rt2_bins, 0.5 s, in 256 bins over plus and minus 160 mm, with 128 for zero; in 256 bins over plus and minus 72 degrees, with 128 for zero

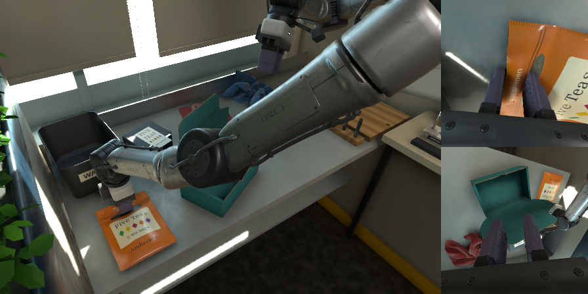R 343 16 357, -2 45 -89, -4 89 45, 25. L 582 347 14, 3 -1 -100, -92 39 -3, 27. Camera 46 661 683, 43 -64 -64, -83 -56 1

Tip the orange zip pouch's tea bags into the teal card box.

0 128 128 128 128 128 128 187 128 128 128 128 128 128 236
